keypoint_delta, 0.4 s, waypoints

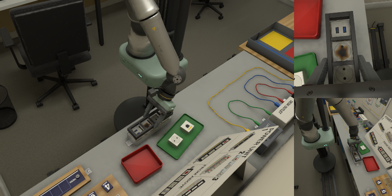R 68 822 593, -37 88 -32, -65 0 76, 57. Camera 1690, 5 75 65, 100 -6 0

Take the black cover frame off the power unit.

R546478544492500509508500490
